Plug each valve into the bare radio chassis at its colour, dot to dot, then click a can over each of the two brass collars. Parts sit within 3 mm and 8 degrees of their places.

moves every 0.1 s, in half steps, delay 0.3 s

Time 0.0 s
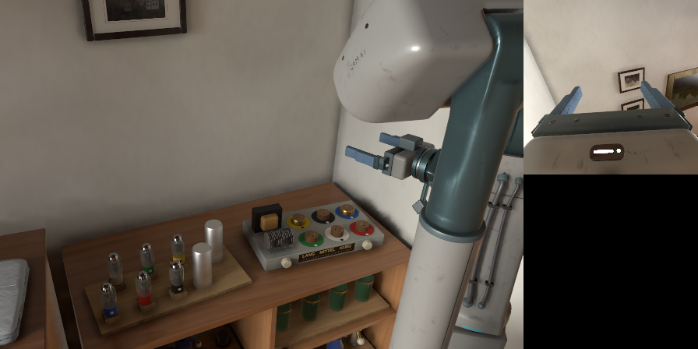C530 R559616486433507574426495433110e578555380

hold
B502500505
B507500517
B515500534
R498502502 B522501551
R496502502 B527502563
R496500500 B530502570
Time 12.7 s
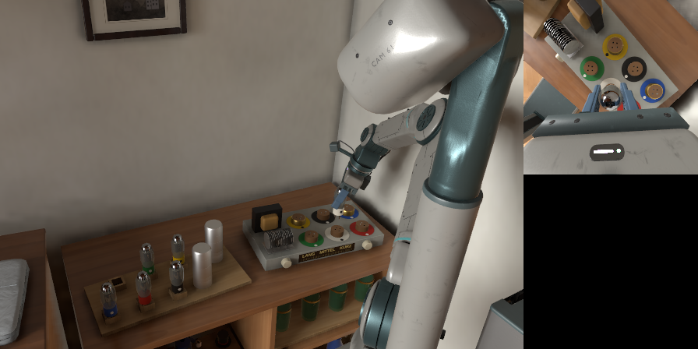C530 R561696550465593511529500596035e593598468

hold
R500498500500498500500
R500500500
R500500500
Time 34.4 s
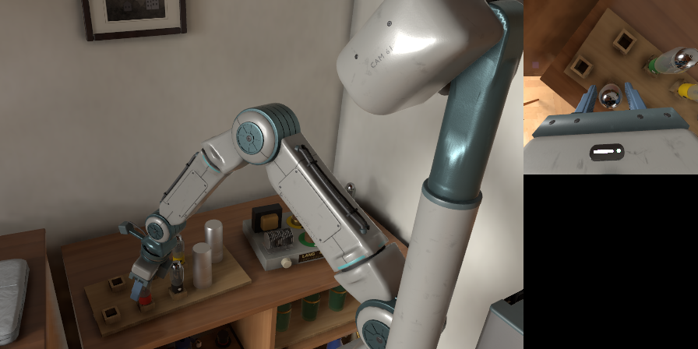C530 R434715477466594511531500595052e505594447

R500500500500500500460
hold
R500498500
R500488500
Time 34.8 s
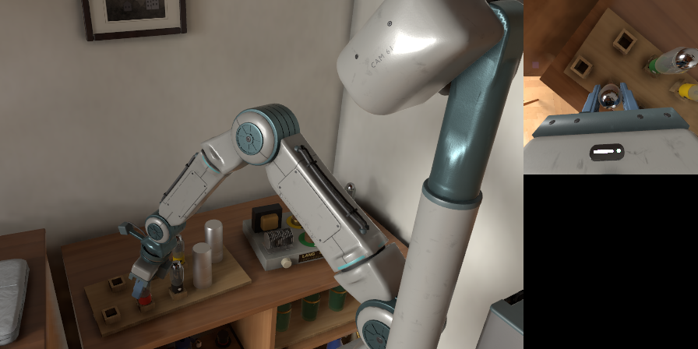C530 R434715477466593511531500595035e505594446

R500470500
R502440502500502500500
R506414504500504500500
R514398508500510500500
R526394514500518500500
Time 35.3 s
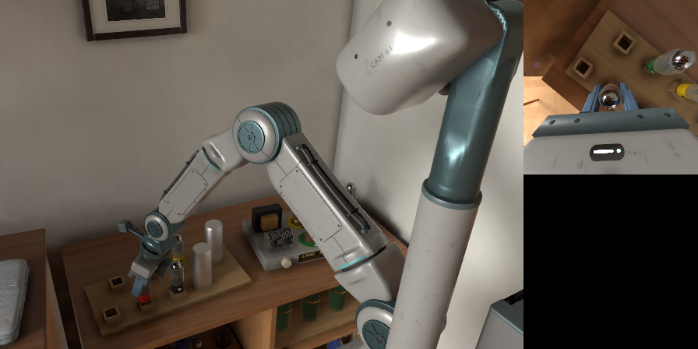C530 R434713477466593511531500595035e506592446

R544400525500526500500
R562412535498530500500
R579436543498530500500
R593456551500530500500
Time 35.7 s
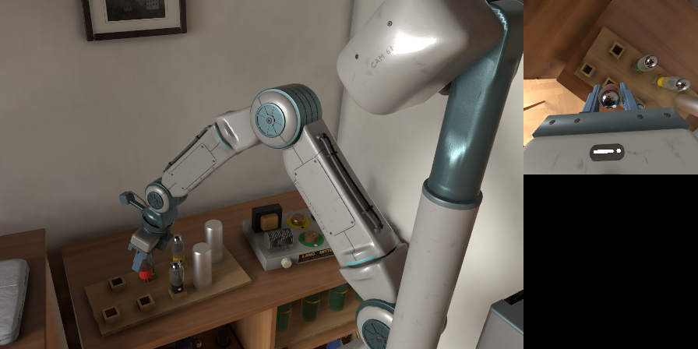C530 R437693479467593514538500592035e514581439

R601476553500530498500
R603488555500532498500
R603494557500530500500
R605494558500530500500
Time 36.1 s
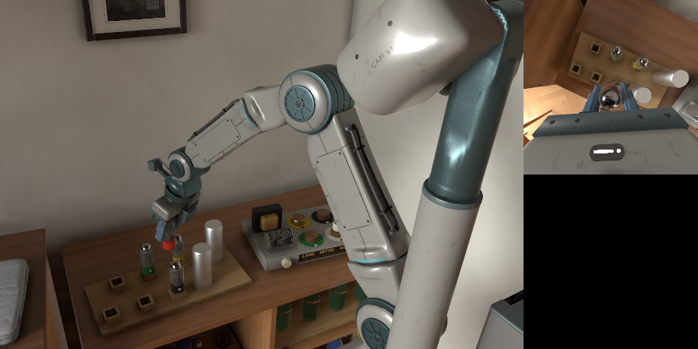C530 R452678488470593520557500582035e526571433

R605494558500530500500
R605496556500532498500
R603494555500532498500
R605494556500530500500
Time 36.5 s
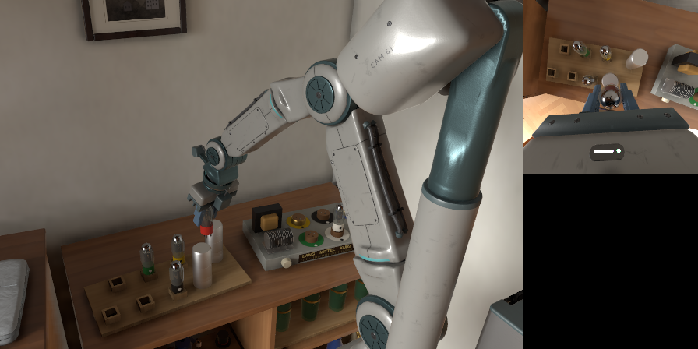C530 R474676500476593526574500567035e534567433

R607494556500530500500
R605494556500530500500
R603494555500532498500
R605494556500532498500
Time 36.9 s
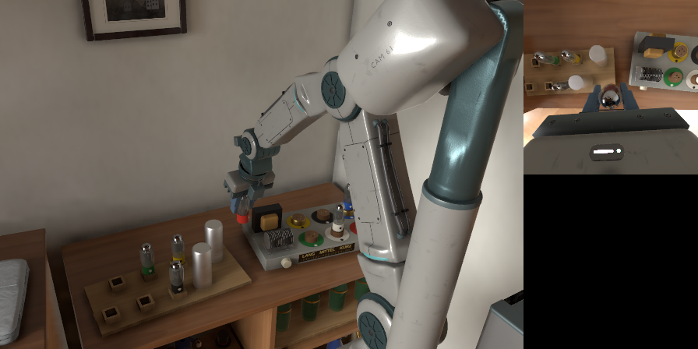C530 R497675511483594531587500549035e541566433

R605494556502530500500
R605494554502530500500
R605494554500530500500
R605494556500530500500
